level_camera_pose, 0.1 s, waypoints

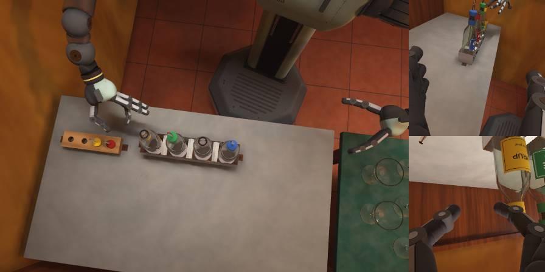R -274 962 234, 29 63 -72, 93 -1 36, 43, tips 0 -31 145, 23 102 129, 0 30 146, -23 101 131. L 433 915 217, -97 22 -8, -10 -9 99, 126, tips 0 76 145, 23 -74 147, 0 -74 147, -23 -74 147. Base. Camera 1169, 0 98 20, 100 0 0
R432740309529563428593499536043t500500500i500500500m500500500r500500500 L608729304403522492490491599126t500500500i500500500m500500500r500500500 B500500500

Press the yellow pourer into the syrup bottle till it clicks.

R418753309528563427594499535044i500501499m500500501r500502498 L608729304403522492490490599126
